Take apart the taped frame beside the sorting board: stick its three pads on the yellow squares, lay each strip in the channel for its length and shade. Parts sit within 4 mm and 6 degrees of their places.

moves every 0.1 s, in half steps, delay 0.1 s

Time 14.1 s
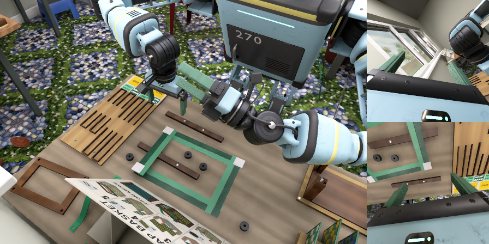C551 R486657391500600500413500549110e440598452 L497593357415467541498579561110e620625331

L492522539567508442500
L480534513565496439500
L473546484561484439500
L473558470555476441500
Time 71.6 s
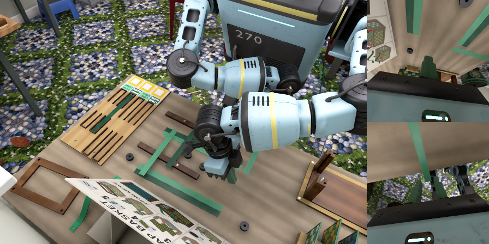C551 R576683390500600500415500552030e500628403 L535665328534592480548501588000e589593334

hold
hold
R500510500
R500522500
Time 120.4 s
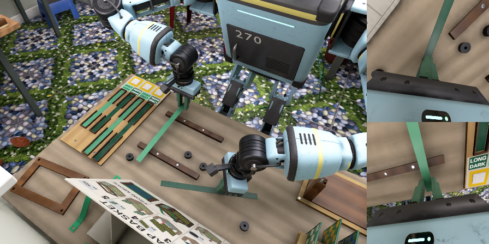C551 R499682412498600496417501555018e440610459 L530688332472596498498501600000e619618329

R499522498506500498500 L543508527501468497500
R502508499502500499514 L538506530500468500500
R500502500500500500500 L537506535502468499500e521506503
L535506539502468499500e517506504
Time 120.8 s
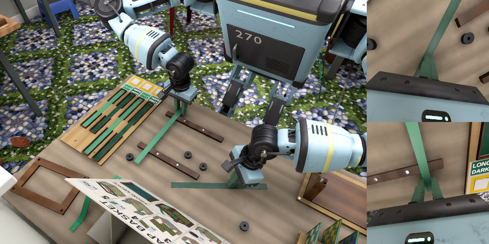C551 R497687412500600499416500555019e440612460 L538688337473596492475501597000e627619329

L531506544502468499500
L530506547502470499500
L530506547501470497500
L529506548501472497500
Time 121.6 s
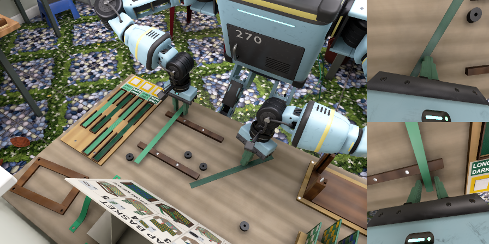C551 R497687412500600499416500555032e440612460 L551688356479596481436501577000e630626331

L527506549502476499500e489524509
L527506549502476499500
L527506549502476499500
L527506549502476499500
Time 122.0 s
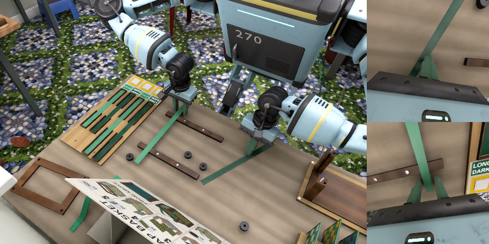C551 R497687412500600499416500555032e440612460 L556688366482596478423501564000e628631333

L525506546502478499500
L522506541502482499500
L511506524502488499500
hold
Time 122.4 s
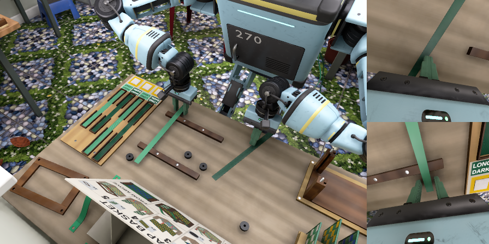C551 R497687412500600499416500555032e440612460 L561688376486596475414500551000e625638337

L501504502
hold
hold
R499496498 L500500500
R490484485 L500482500e493486493
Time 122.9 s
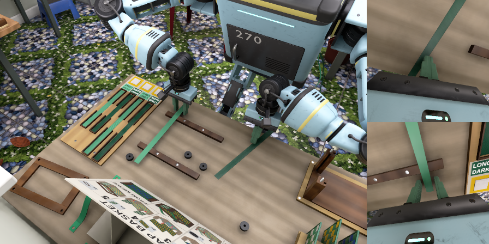C551 R497687412500600499416500555032e440612460 L562688377487596475413501548000e625639337

R477474465 L499458491500500500530
R460480438 L498442468
R447492418e505482471 L501442442
R442498407e508484461 L502452415
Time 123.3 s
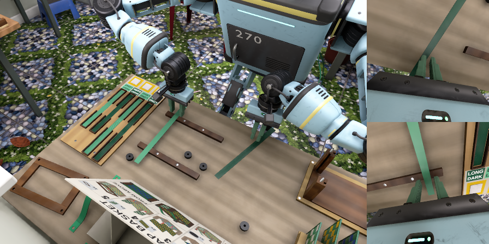C551 R492683405500600499416500555032e440609458 L562681374487596476413501548018e625634335

R445502412e509492463 L503462398
R462516441 L502466389
R480528473 L503466391
R493522493 L504468395
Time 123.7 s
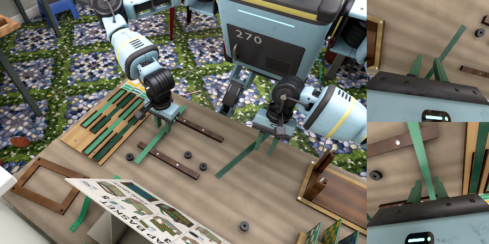C551 R482684388500600500416500555032e442608450 L563671354487596476413501548030e637622330

R499508498500500500482 L504468400e538460497
L503476420e525468498
L502484444
L500492471
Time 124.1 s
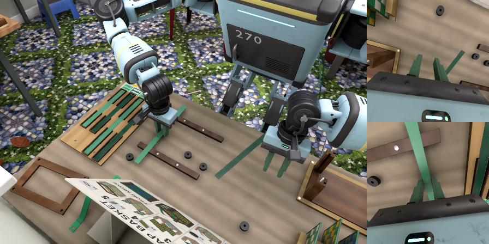C551 R481687387500600500416500555019e442609450 L564665333487596476413501548030e645614330

hold
hold
L500500500
hold
L500500500
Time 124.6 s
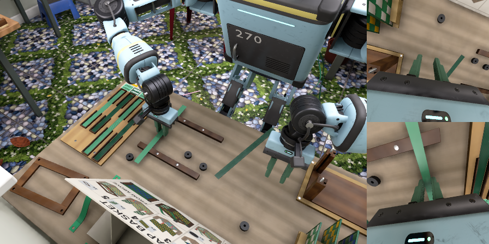C551 R481687387500600500416500555018e442609450 L564664330487596476413501548030e646613330

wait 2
R498478501
R492456503
R464454507
R435466513
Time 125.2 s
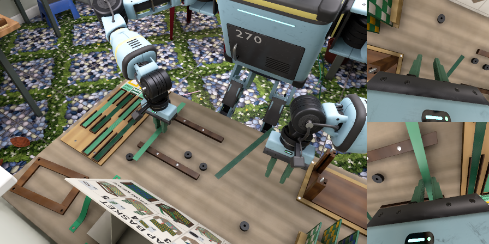C551 R479681387500600500416500555018e442607451 L564664330487596476413501548030e646613330

R410482520
R401494524e485484555
R395500522e488484551
R395500522
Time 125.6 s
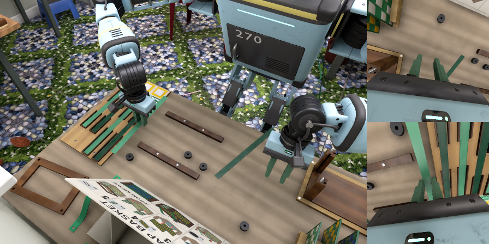C551 R460677392500600500416500555018e438603462 L564664330487596476413501548030e646613330

R398502523
R407508522
R436522515
R467530507
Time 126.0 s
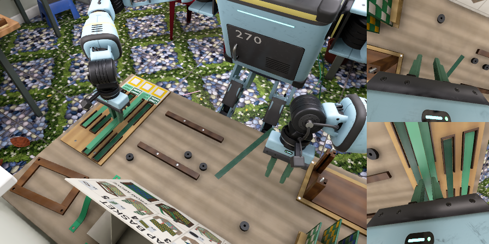C551 R439679397500600500416500555018e437603470 L564664330487596476413501548030e646613330

R489522502
hold
R500500500498500501500
hold
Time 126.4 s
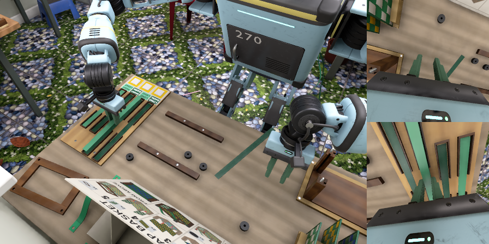C551 R437682397500600500416500555018e437604470 L564664330487596476413501548030e646613330

hold
R502510499
R502518499
R500520500
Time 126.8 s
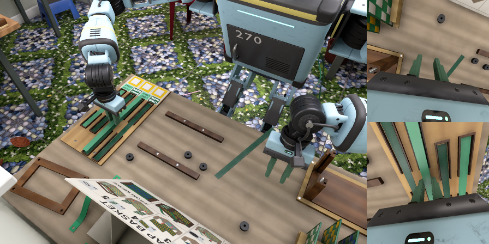C551 R437684397500600499416500555018e437605471 L564664330487596476413501548030e646613330

R500516500
hold
R500502500500500500510
R500502500500500500509
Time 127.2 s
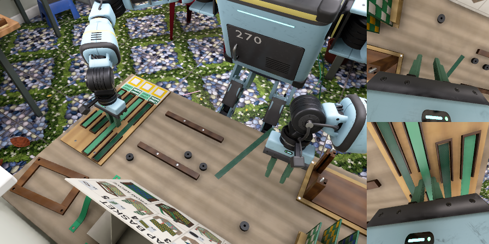C551 R437686397500600499416500555019e437606470 L564664330487596476413501548030e646613330

hold
hold
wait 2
R504472500500500500503e498482501
R518448498500502500500
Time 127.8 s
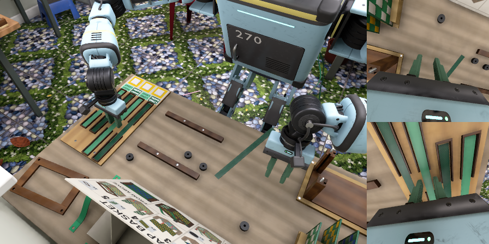C551 R437686397500600500416500555028e437606470 L564664330487596476413501548030e646613330

R557454496500504500500
R602480496500506500500
R624492493500506500500
R632498494502508499500e504502459
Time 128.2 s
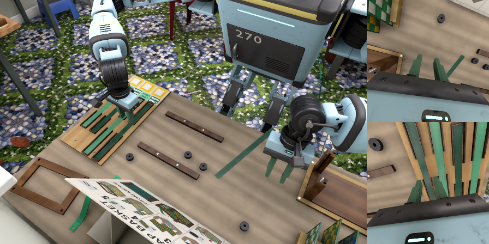C551 R452678396499600499418500557030e437603470 L564664330487596476412501548030e646613330

R633500495502508499500
R630500495500508500500
R632500494499508498500
R632500494501508497500e526516419
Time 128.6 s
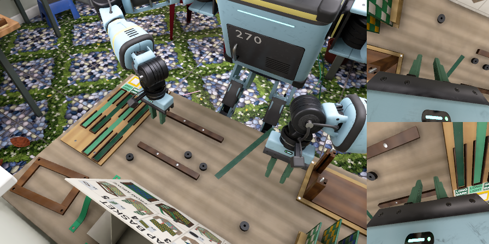C551 R481678395499600499422500562030e439605459 L564664330487596476413501548030e646613330

R632500494500508500500e536516408
R630500495500506500500e546520406
R632500494500506500500e553526406
R630500495500508500500e566526403
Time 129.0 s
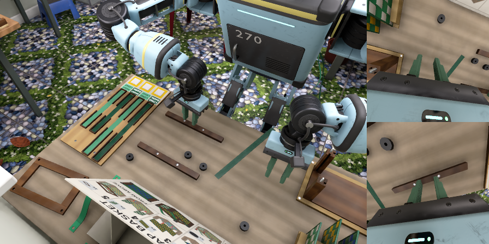C551 R509678393499600499425500566030e446609440 L564664330487596476412501548030e646613330

R630500495499508498500e577526405
R629500493499508498500e587526410
R629500493502508499500e596526416
R632500494502508499500e606524424
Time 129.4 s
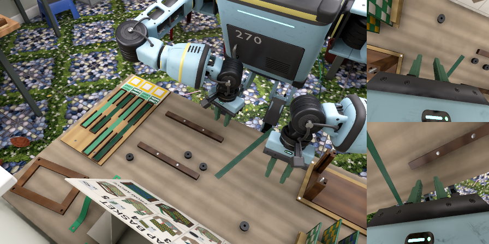C551 R537678392500600499429500571030e463614419 L564664330487596476412501548030e646613330

R632500494499508498500e612522434
R632500494497508499500e618520443
R627502494500506500500e618520455
R618508495499506498500e613518468
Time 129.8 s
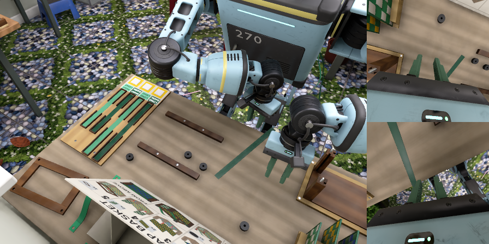C551 R566678390499600500433500575030e487619404 L564664330487596476412501548030e646613330

R582526497499504498500e578520485
R539542498e539522498
R511532498
hold
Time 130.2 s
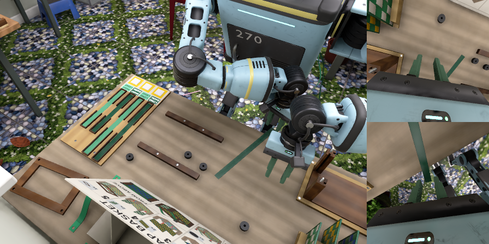C551 R581684390500600500435500576030e504623400 L564664330487596476413501548030e646613330

hold
hold
R497510499500502500500
R497520499
R500524500
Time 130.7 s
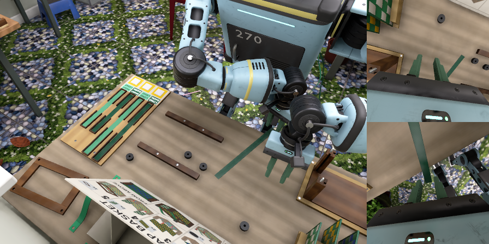C551 R581686390500600500435500576030e505624401 L564664330487596476413501548030e646613330

R502520499
R500512500
hold
hold
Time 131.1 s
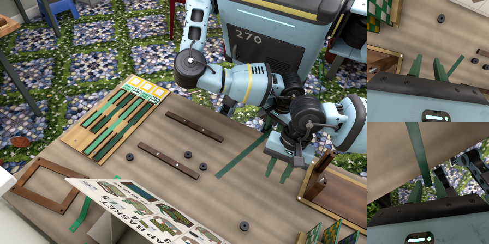C551 R581690390500600500436500577030e505626401 L564664330487596476413501548030e646613330

R500500500500500500484
hold
hold
hold
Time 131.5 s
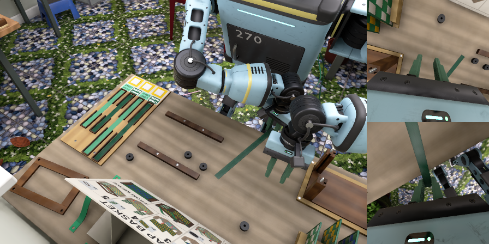C551 R580690390500600500436500577019e505627401 L564664330487596476413501548030e646613330

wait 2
R500476500498500504500
R497452502494500506500
R480442506493498507500
R455448512493496507500
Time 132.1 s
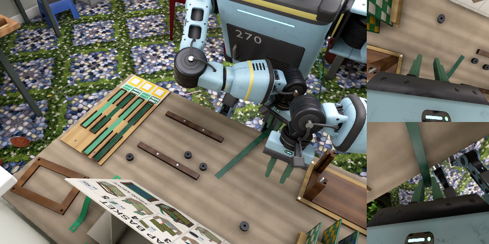C551 R580685390498600498436501577018e505624400 L564664330487596476413501548030e646613330

R423468521496492505500e433470507
R400488529501490502500e405478523
R389500534503490501500e391484537
R389502534503488501500e391484549
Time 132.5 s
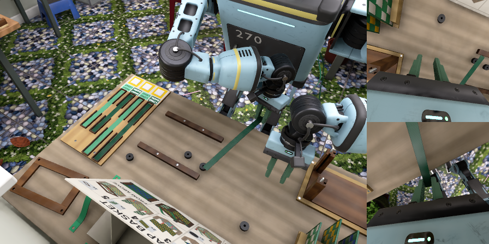C551 R565677394495600494432501573018e491618402 L564664330487596476413501548030e646613330

R387500532502488499500e392482561
R387500532500488500500e394478568
R387502532501490502500e398474578
R390500533503490501500e406472590
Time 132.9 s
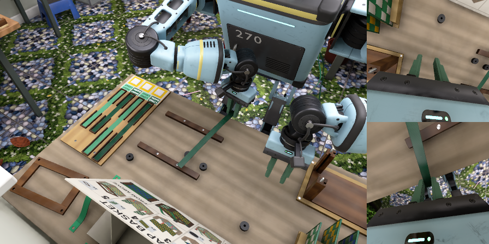C551 R541677401496600494426501567018e467614415 L564664330487596476413501548030e646613330

R389500534503488501500e409470602
R389502534500488500500e416470614
R389500531500490500500e428468620
R395502530502490499500e446470618
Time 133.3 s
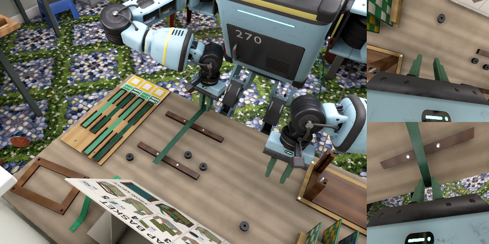C551 R517678408497600494420501560018e448608437 L564664330487596476413501548030e646613330

R420522523503492501500
R448540515503496501500
R476544506505498497500
R494534502507498496500
